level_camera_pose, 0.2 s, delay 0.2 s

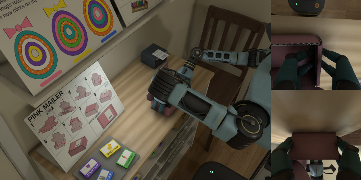R 206 1031 955, -49 57 -66, 81 0 -59, 103, tips 19 -65 130, 19 54 133, -19 53 133, -19 -67 129. L 119 1041 840, -8 100 -5, -58 -9 -81, 3, tips 19 12 127, 19 -7 126, -19 -8 127, -19 12 127. Base. Camera 1066, 0 73 68, 100 1 0
R552758489451557434581500441103t500500500i500500500m500500500r500500500 L530760460492600495442491419003t500500500i500500500m500500500r500500500 B500500500

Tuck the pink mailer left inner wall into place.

R551758489452557434581500441108t500497500i500502500m500502500r500498500 L530762460493600496442492419000t500491497i500514493m500515492r500482492
